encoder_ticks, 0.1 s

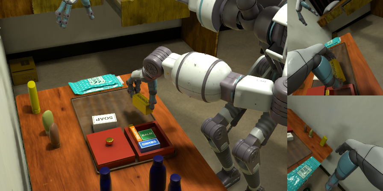R joints 35 87 25 112 83 -79 22, 631 -543 292, 0 0 -100, 100 0 0, 119, tips 21 -14 152, 30 130 154, 6 130 155. L joints 128 36 -93 113 102 -52 -20, 621 -74 120, 1 -1 -100, 4 100 -1, 85, tips 22 -5 153, 30 -111 155, 6 -111 154. Torso joints 287. Base. Camera 1374 920 972, -50 -66 -56, -80 61 0
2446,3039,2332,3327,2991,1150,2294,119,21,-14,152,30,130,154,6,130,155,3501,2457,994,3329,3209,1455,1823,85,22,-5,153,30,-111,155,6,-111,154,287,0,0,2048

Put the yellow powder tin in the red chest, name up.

2446,3041,2331,3326,2992,1151,2294,119,21,-14,152,30,130,154,6,130,155,3484,2508,1014,3310,3286,1405,1678,70,23,-28,152,30,-96,155,6,-103,154,287,0,0,2048
